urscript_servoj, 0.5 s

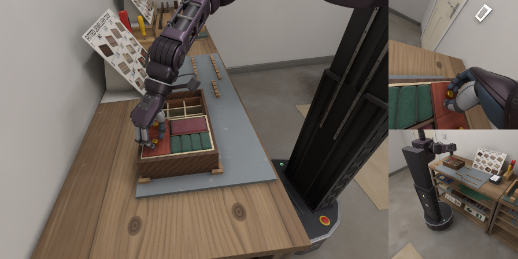R joints 73 3 -103 47 74 -33 20, 625 74 971, 0 0 -100, 81 58 0, 23, tips 13 21 105, 20 57 105, 5 57 105, -8 34 55, -18 33 50. Torso joints 829. Base. Camera 600 443 1319, -15 -72 -68, -96 27 -7
servoj([1.2827, 0.0507, -1.7992, 0.8254, 1.2922, -0.5703, 0.3465])
rq_move(182)
set_thumb([0.013, 0.021, 0.105])
set_index([0.020, 0.057, 0.105])
set_middle([0.005, 0.057, 0.105])
set_ring([-0.008, 0.034, 0.055])
set_little([-0.018, 0.033, 0.050])
set_torso([0.829])
set_base([0.000, 0.000, 0.0000])

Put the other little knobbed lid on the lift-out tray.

servoj([1.2596, -0.0195, -1.7541, 0.6739, 1.3807, -0.5751, 0.1957])
rq_move(181)
set_little([-0.017, 0.033, 0.049])
set_base([0.000, 0.000, -0.0002])
